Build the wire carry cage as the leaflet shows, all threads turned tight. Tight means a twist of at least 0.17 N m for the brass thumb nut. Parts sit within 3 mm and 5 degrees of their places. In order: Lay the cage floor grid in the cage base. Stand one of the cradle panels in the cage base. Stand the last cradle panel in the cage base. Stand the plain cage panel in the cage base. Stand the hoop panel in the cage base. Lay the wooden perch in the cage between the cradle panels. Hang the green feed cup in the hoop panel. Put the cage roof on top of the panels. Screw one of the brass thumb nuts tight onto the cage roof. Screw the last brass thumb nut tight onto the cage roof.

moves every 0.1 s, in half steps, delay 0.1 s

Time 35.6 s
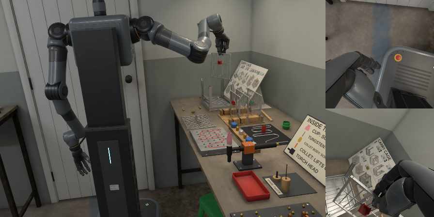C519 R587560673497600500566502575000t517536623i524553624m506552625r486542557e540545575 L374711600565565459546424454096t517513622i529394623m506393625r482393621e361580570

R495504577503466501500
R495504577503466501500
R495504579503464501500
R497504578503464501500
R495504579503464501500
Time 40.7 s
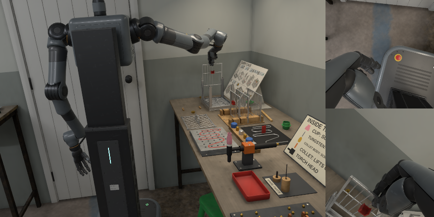C519 R583590726498600504479496598000t517536623i524553624m506552625r486543557e540543629 L374711600564565459546424454096t517513622i529394623m506393625r482393621e361580569

R498596501
R498592501
R500568500
R500540500
R499520498
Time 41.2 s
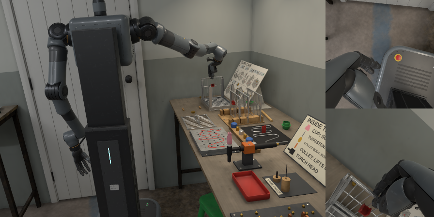C519 R583613726497600505479495598000t517536623i524553624m506552625r486543557e534547637 L374711600564565459546424454096t517513622i529394623m506393625r482393621e361580569

R499510498
hold
hold
hold
hold
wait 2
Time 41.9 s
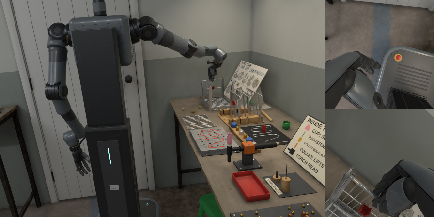C519 R583615726498600505479495598000t517536623i524553625m506552625r486543557e534547638 L374711600565565459546424454096t517513622i529394623m506393625r482393621e361580569

hold
Rt502515495i499493497m500492496
Rt500499500i500499500m500499500
R500496500i500501500m500501500
R502492499t500499500i500501500m500501500
R501470497500498500500t500499499i500502499m500502499
R503448489500494500500t500498499i500503499m500503499e524490463
R508452458499482498500t500492500i501510500m500511500r500499504e530488449
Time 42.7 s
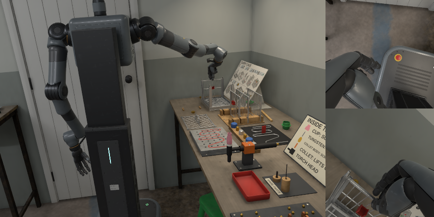C519 R584609725498600505477495597006t517533623i524556624m506555624r486543557e536546634 L374711600565565459546424454096t517513622i529394623m506393625r482393621e361580569

R513470427499470498500t500488501i501514501m500515500r500498506
R515486414500464500500t500492501r500498507
R516494411500462500500t500497500r500499505
R516498411500462500500r500500504
R515498412500462500500
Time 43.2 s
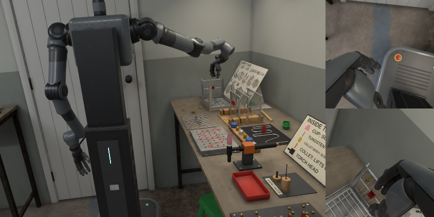C519 R588604703499600504448496585029t517524623i526570625m506570624r487540565e542544621 L374711600564565459546424454096t517513622i529394623m506393625r482393621e361580570

R515496412498462501500
R515498412497462499500
R515498412499464498500
R515498412500464500500
R516496411498462501500
